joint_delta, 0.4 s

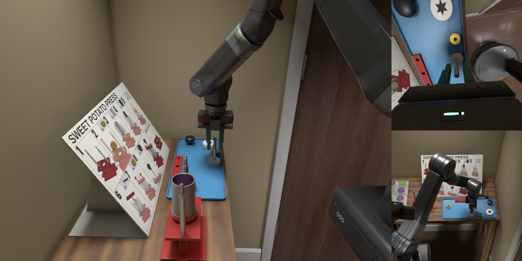R joints 43 55 80 0 45 -125, 411 -421 74, 0 0 -100, -99 14 0, 28. Torso joints 482. Base. Camera 511 359 498, -4 -90 -43, -100 5 0

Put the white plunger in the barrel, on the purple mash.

R499500499500501501472 B500500500
